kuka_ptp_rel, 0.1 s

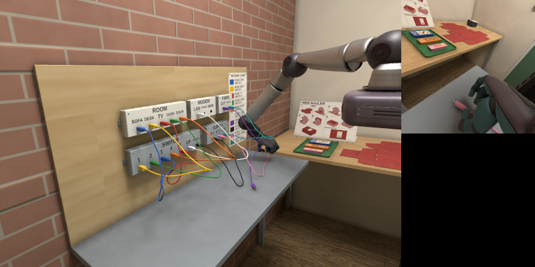R joints 27 92 21 51 113 -73 1, 537 -299 858, 15 -35 -93, -91 -41 0, 17, tips 17 25 107, 17 69 108, 7 43 74, -10 40 66, -21 39 59. Torso joints 908. Base. Camera 56 868 1278, 61 -75 -24, -78 -62 -4

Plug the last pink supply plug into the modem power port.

PTP_REL {A1 -0.18, A2 1.80, A3 0.19, A4 -2.85, A5 0.36, A6 -0.55, A7 -0.55}
